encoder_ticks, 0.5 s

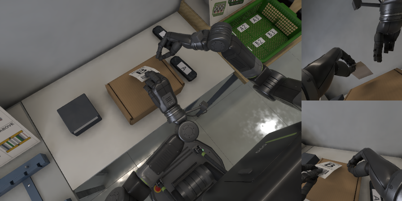R joints 26 25 -21 113 40 -69 51, 499 -86 162, 6 65 -75, 100 -6 3, 0, tips 15 41 124, 24 50 125, 6 50 125, -10 41 60, -22 40 55. L joints 29 21 -75 117 113 77 -99, 445 6 188, 90 -4 -43, -43 1 -90, 0, tips 15 -41 123, 23 -51 126, 6 -53 125, -10 -42 56, -22 -41 51. Torso joints 309. Base. Camera 212 226 812, 24 -25 -94, -61 -79 5
2344,2333,1805,3337,2501,1263,2631,0,15,41,124,24,50,125,6,50,125,-10,41,60,-22,40,55,2379,2290,1192,3374,3332,2924,924,0,15,-41,123,23,-51,126,6,-53,125,-10,-42,56,-22,-41,51,309,0,0,2048

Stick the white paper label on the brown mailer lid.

2344,2333,1805,3336,2501,1263,2631,0,15,44,123,23,48,124,6,48,125,-10,41,60,-21,40,54,2375,2275,1188,3336,3317,2925,934,0,16,-51,120,21,-43,122,6,-48,122,-10,-42,56,-22,-42,51,309,0,0,2048
